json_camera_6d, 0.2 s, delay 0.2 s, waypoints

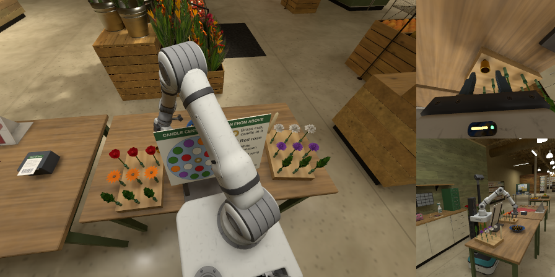R -258 16 858, -33 75 57, 64 62 -45, 45. Base. Head -14 54. Camera 830, 0 -59 -81
{"arm": {"position": [-0.258, 0.016, 0.858], "rotation": [0.697, -0.217, 0.684, 0.639, 0.621, -0.454], "gripper": 0.045}, "base": [0.000, 0.000, 0.000], "head": [-0.239, 0.940]}

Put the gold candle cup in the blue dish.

{"arm": {"position": [-0.261, 0.020, 0.862], "rotation": [0.697, -0.218, 0.683, 0.638, 0.623, -0.453], "gripper": 0.045}, "base": [0.000, 0.000, 0.000], "head": [-0.238, 0.940]}
